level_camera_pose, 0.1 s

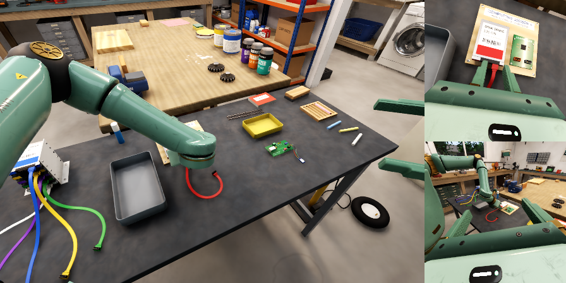R 280 205 236, -93 7 36, 33 -25 91, 110. L -89 455 421, -28 74 62, 90 -2 43, 34. Camera 490, 0 69 72, 100 0 0
R570551309407507536533475591110 L478614355472574562590498543034

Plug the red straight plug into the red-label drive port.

L479611353472574562590498543034
